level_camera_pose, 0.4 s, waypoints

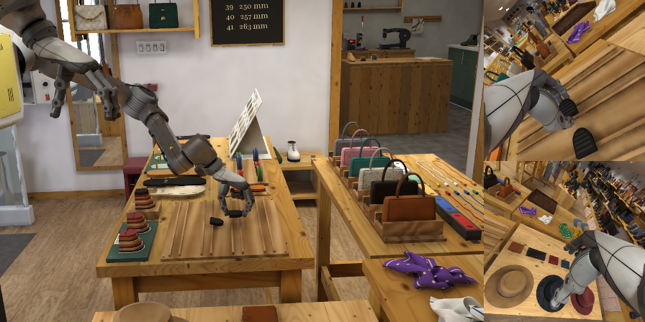R -312 184 962, 0 100 0, 98 0 -22, 104, tips 9 -10 133, 25 112 135, 7 113 135, -11 113 131. L -35 607 1452, 0 100 0, -100 0 -3, 37, tips 14 -24 134, 26 -77 135, 7 -77 135, -11 -43 66. Base. Camera 1521, -1 29 96, 100 3 0
R422546490500600500598500478104t500500500i500500500m500500500r500500500 L491652613500600500400500497037t500500500i500500500m500500500r500500500 B500500500

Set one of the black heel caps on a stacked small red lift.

L479639607500600500400500497022t501491499i499505499m500504498r500499495 B500499500
